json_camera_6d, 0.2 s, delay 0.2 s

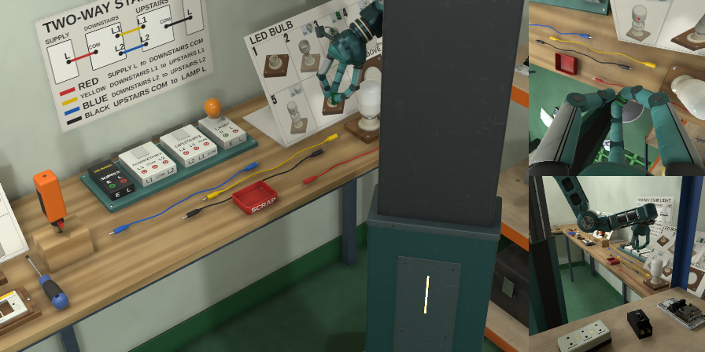R 166 -200 1984, -27 83 49, 91 5 41, 12, tips 0 -12 152, 14 8 152, -14 8 152. Base. Camera 1240, -6 -79 -61
{"arm": {"position": [0.166, -0.200, 1.984], "rotation": [-0.313, -0.561, 0.766, 0.909, 0.055, 0.412], "gripper": 0.012, "thumb": [0.000, -0.012, 0.152], "index": [0.014, 0.008, 0.152], "middle": [-0.014, 0.008, 0.152]}, "base": [0.000, 0.000, 0.000]}

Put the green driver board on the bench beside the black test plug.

{"arm": {"position": [0.129, -0.119, 1.997], "rotation": [-0.492, -0.506, 0.708, 0.836, -0.049, 0.546], "gripper": 0.010, "thumb": [0.000, -0.012, 0.152], "index": [0.012, 0.007, 0.151], "middle": [-0.012, 0.007, 0.151]}, "base": [0.000, 0.000, 0.000]}
